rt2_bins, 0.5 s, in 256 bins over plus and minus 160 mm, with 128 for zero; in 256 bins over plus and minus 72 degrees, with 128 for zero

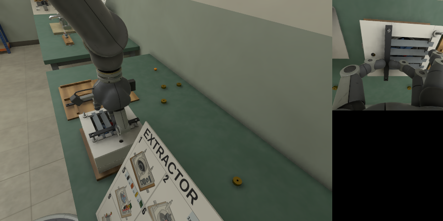R 475 10 109, 1 6 -100, 6 100 6, 7, tips 0 -17 158, 30 111 167, 0 13 160, -30 115 165. Base. Camera 344 -406 511, 48 62 -63, 81 -58 5

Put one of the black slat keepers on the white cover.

0 127 128 118 130 128 128 255 128 129 127 128 128 129 128 128 128 128 128 128 128 128 128
